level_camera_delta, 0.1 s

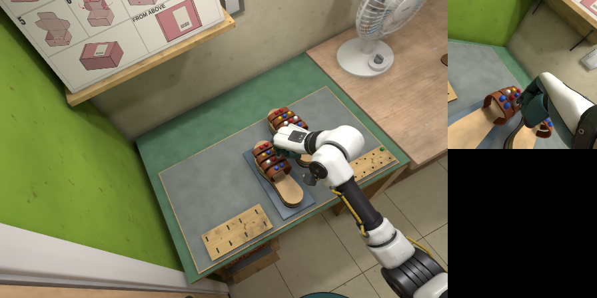R 36 745 376, -21 97 15, -79 -26 55, 0, tips 21 44 80, 17 48 125, 6 43 75, -10 40 66, -22 39 60. Base. Camera 896, -15 87 47, 99 17 0

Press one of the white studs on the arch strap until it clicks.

R500507499500500500500t500500500i500500500m500500501r500500500l500500500 B500500500
